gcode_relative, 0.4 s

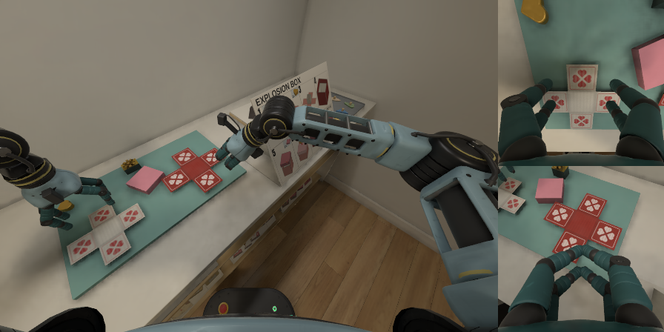R 477 78 922, 22 61 -76, 94 -34 0, 0, tips 19 -2 130, 19 7 131, -19 5 130, -19 -5 130. L 333 426 880, 0 0 -100, 70 -72 0, 80, tips 19 48 131, 19 -48 131, -19 -48 131, -19 48 131. Base. Camera 131 2 1283, 66 0 -75, 0 -100 0

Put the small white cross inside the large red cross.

T2 G91 G1 X4.7 Y2.8 Z-11.3 A0.0 B0.0 C0.0 S75.1
T2 M100 (thumb) 0.0 -4.2 0.0
T2 M100 (index) 0.0 4.4 0.0
T2 M100 (middle) 0.0 4.4 0.0
T2 M100 (ring) 0.0 -4.4 0.0
